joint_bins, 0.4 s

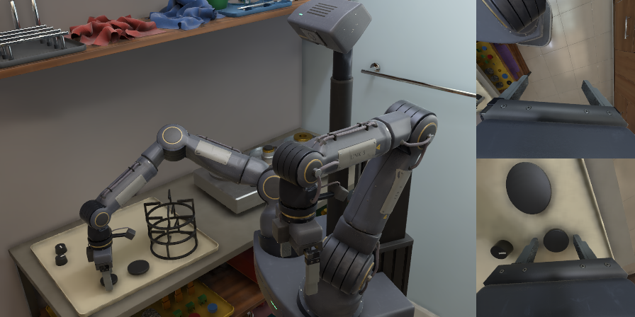R joints 26 61 38 71 -59 67 29, 586 -259 822, 0 0 -100, 6 100 0, 71. L joints 38 -31 21 108 -8 94 -20, 219 306 1168, 0 0 -100, 0 100 0, 110. Torso joints 509. Base. Camera 531 1015 1781, -25 -86 -44, -95 30 -5

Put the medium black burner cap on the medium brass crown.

128 128 128 128 128 128 128 95 128 128 128 128 128 128 128 255 128 128 128 128
